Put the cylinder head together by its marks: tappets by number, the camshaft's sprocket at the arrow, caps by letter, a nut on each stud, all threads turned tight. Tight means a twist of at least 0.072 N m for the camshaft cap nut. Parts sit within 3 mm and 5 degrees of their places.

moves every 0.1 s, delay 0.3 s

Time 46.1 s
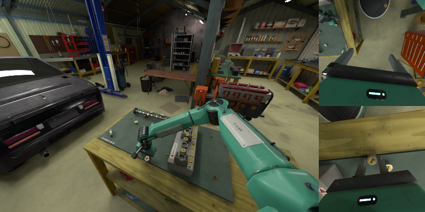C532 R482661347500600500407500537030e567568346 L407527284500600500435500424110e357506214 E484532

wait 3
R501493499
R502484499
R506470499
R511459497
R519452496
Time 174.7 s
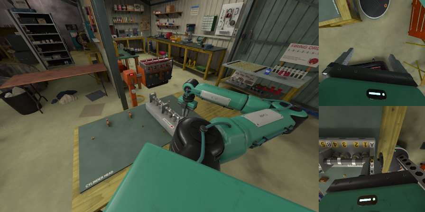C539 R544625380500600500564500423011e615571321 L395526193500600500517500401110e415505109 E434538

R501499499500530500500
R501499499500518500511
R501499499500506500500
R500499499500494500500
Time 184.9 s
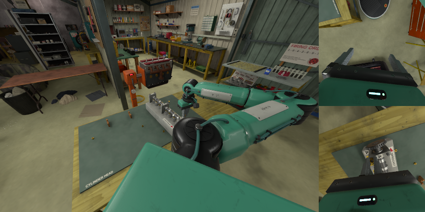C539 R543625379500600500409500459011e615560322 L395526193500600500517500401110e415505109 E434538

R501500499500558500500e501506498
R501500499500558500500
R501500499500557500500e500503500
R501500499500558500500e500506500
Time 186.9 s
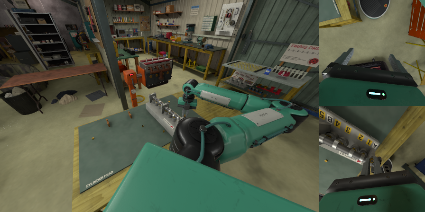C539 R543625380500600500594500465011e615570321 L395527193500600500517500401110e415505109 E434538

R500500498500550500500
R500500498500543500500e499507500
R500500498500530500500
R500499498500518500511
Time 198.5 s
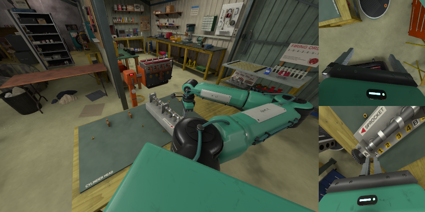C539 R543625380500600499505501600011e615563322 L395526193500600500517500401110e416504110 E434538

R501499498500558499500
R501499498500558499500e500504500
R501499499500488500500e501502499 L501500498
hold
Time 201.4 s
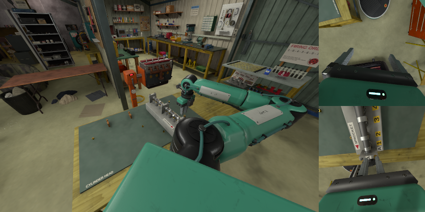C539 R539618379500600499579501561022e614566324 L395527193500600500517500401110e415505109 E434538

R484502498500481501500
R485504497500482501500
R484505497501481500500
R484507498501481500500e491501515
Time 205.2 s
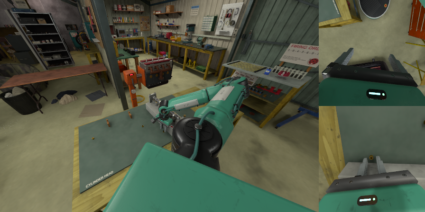C539 R509659377500600500426500567027e590562359 L395526193500600500517500401110e416505109 E434538

hold
hold
R501499499500500500473
hold
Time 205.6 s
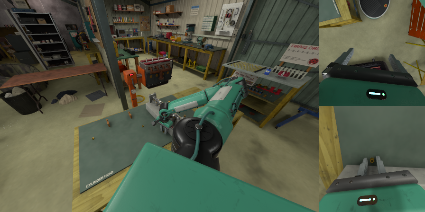C539 R509664376499600500425499566027e589563360 L395527193500600500517500401110e416505109 E434538

hold
hold
hold
hold
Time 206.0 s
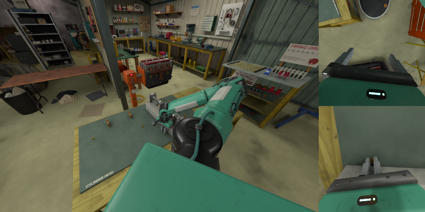C539 R509664376499600500425499566012e589563360 L395527193500600500517500401110e416505109 E434538

R501492499
R501484499
R502470499500496500500e512499489
R503457498500492500500e517502483
R507447497500488500500e520500479
R511444497500486499500e521498478
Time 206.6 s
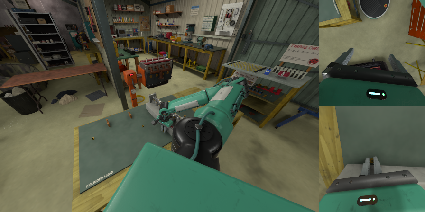C539 R509661376499600500425499566011e590562359 L395527193500600500517500401110e416505109 E434538

R517444496500484499500e522497475
R522445496500483500500e523498471
R529451494500482500500e523499467
R534457493500482499500e523499464 Le500500500
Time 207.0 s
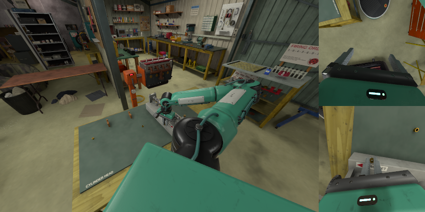C539 R512641376500600500416499554011e598562350 L395526193500600500517500401110e416505109 E434538

R535470493500483499500e520498466
R533482494500485500500e518498467
R524498496500489500500e512498477
R515509498500493499500e507500487
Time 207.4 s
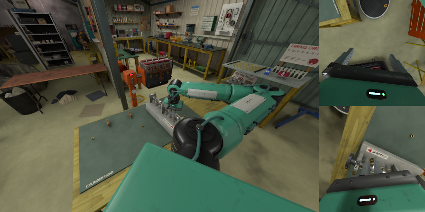C539 R523621374500600501405499531011e608562337 L395527193500600500517500401110e416505109 E434538

R506512499
R502510499500499500500
R501506499
R501503499
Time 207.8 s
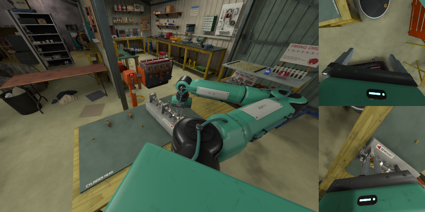C539 R533618372500600500401500515011e613561327 L395526193500600500517500401110e415505110 E434538

hold
hold
hold
hold
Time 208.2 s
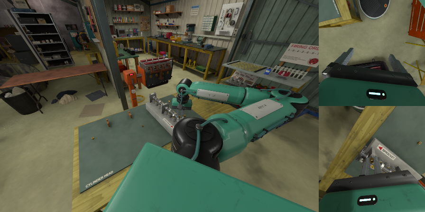C539 R533621372500600500401500514011e614560326 L395526193500600500517500401110e416505109 E434538

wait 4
R501500499
R501502499
R501503499499500500500
R500504499
R500504499
R501504499
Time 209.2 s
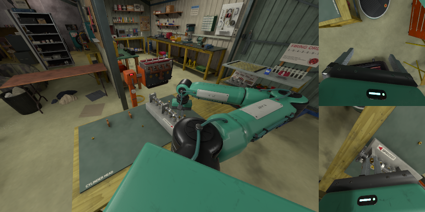C539 R533622372500600500401500514011e614561326 L395526193500600500517500401110e416505109 E434538

R501503499
R501503499
R500502499
hold
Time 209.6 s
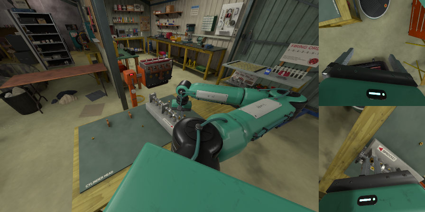C539 R533624372500600499401500514011e613560327 L395526193500600500517500401110e416505109 E434538

hold
R501502499500515500500e501504498
R501502499500532500500
R501502499500545500500e499506500
R501501499500550500500
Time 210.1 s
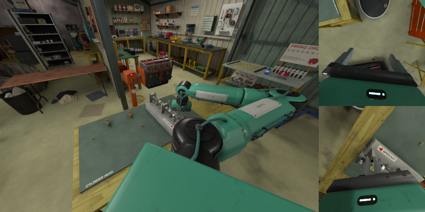C539 R533624372500600499401500514011e613560327 L395526193500600500517500401110e415505110 E434538

R501501499500553500500e499506500
R501501499500554500500e500508499
R501501499500555500500
R501501499500554500500e500506499
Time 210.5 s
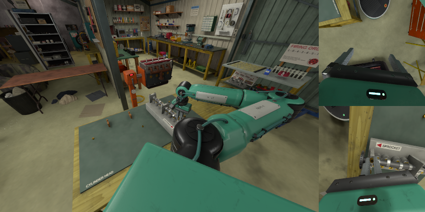C539 R533625372500600499424500565011e613563327 L395527193500600500517500401110e415505109 E434538

R501501499500554500500
R501501499500554500500e500507499
R501501498500554500500
R501501498500554500500e500505499
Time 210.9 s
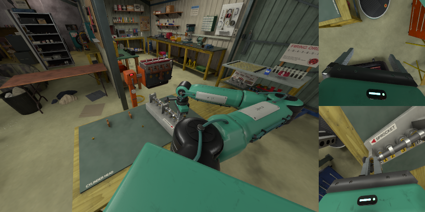C539 R533625372500600499481501598011e614565326 L395527193500600500517500401110e416505109 E434538

R501501498500555500500e500506499
R501501498500554500500e500507499
R501501498500554500500e500507499
R501501498500554500500e500507499
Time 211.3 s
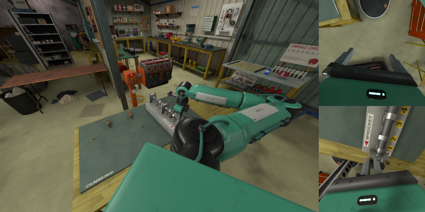C539 R533625372500600500563500578011e614567326 L395527193500600500517500401110e415505109 E434538

R501501498500554500500e500507499
R501501498499553500500e499507500
R501501498499554500500
R501501498500555500500e498508500
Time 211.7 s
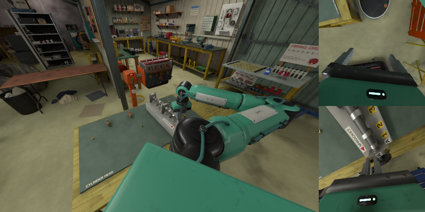C539 R533625372500600500599500512011e613569326 L395526193500600500517500401110e415505109 E434538

R501501498500554500500
R500501498500553500500e500508499
R500501498500548500500
R500501498499542500500e500506500
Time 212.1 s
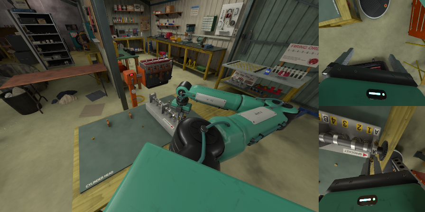C539 R533625372500600500585500448011e613572325 L395527193500600500517500401110e415505109 E434538

R500501498499530500500
R500501498500519500511
R500501498500506500500
R501500499500494500500e500503499
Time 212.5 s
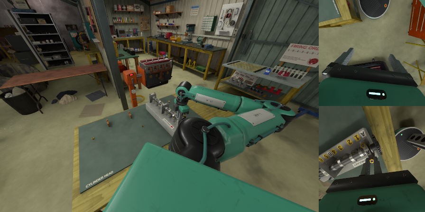C539 R533625372500600500523500403011e613574325 L395527193500600500517500401110e415505109 E434538

R501499499500473500500
R501499499500455501500e501494499
R501499499500445500500e501494500
R501499500500443500500
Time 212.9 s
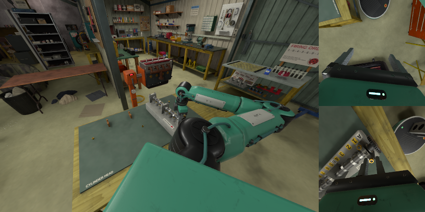C539 R533625372501600500509500400022e613575325 L395527193500600500517500401110e415505109 E434538

R500499500500442500500e500492502
R500499499500442500500e500495501
R500499499500443500500
R501499499500442500500e501494500
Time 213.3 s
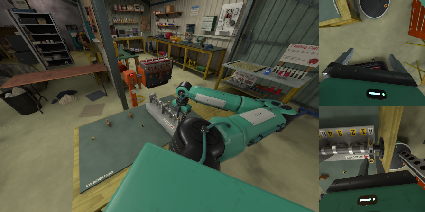C539 R533625372500600500575500433022e613572325 L395527193500600500517500401110e415505109 E434538

R501500499500442500500
R501500499500443500500e502495499
R501499499500443500500e501494500
R501499499500442500500e499496501
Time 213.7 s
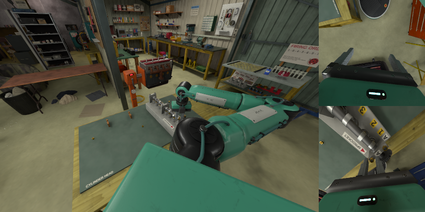C539 R533625372500600500599500510022e613569326 L395527193500600500517500401110e415505109 E434538

R500499499500442500500
R500499499500442501500e500494500
R501499499500443500500e500497500
R501499499500443500500
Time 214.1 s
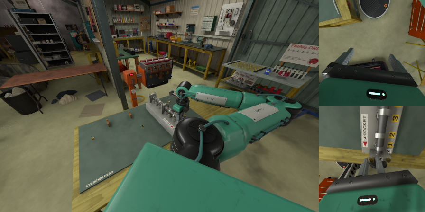C539 R533625372501600500559500580022e613567326 L395526193500600500517500401110e416505109 E434538

R501500499500442500500e500496500
R501500499500442500500
R501499499500443500500e499496501
R501499499500442500500e499496501
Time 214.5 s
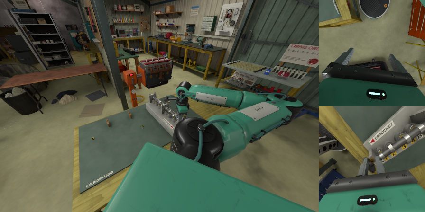C539 R533625372500600500481500598022e613564326 L395527193500600500517500401110e415505109 E434538

R501499499500443500500e500497500
R501499499500443500500
R501499499500442500500e500495501
R500499500500445500500
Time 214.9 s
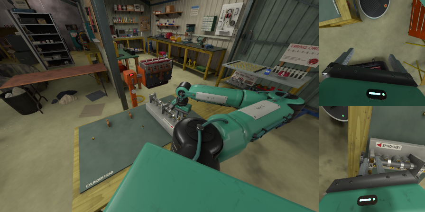C539 R533625372500600500414500551022e613563326 L395527193500600500517500401110e415505109 E434538

R501500500500454500500e500500501
R501499499500468500478
R501499499500483500500
R501498499500494500500
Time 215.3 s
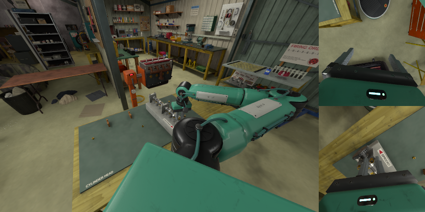C539 R533625372500600500404500473022e613560327 L395526193500600500517500401110e415505109 E434538

hold
hold
hold
hold
